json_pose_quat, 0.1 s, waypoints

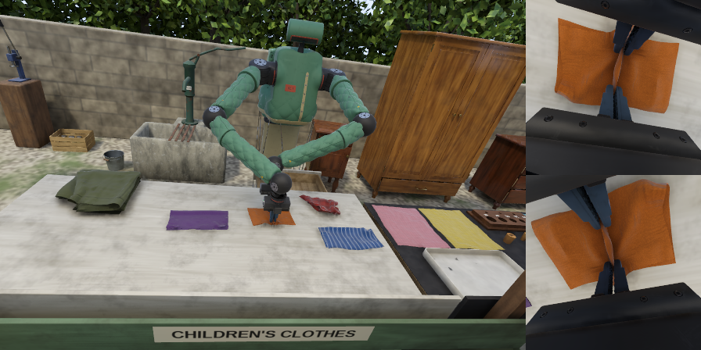R 902 -184 816, -13 0 -99, -3 100 0, 5. L 825 -187 816, 33 1 -94, 3 -100 0, 4. Base. Camera 1838 -406 1565, -86 14 -48, 9 99 12
{"right": {"position": [0.902, -0.184, 0.816], "rotation": [0.064, 0.014, -0.998, 0.000], "gripper": 0.005}, "left": {"position": [0.825, -0.187, 0.816], "rotation": [0.002, -0.986, -0.015, -0.168], "gripper": 0.004}, "base": [0.000, 0.000, 0.000]}

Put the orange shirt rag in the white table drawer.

{"right": {"position": [0.903, -0.185, 0.816], "rotation": [0.064, 0.012, -0.998, 0.003], "gripper": 0.006}, "left": {"position": [0.825, -0.186, 0.818], "rotation": [0.003, -0.987, -0.015, -0.163], "gripper": 0.000}}
